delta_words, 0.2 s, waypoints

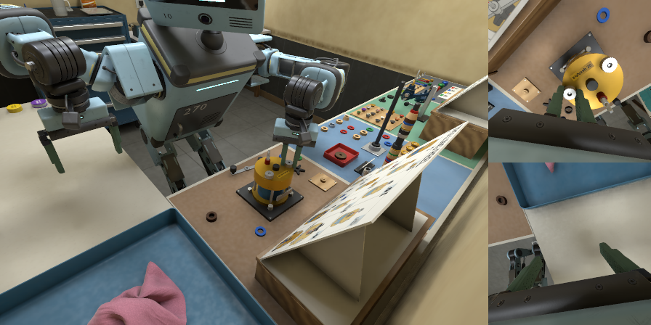R -319 367 474, 0 100 0, -75 0 -66, 110. L 157 449 603, 0 100 0, -98 0 19, 22. Base. Camera 577, 4 61 79, 100 -6 0

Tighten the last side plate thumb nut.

R right 0 L away 1 ccw 24 open 11 B499500500
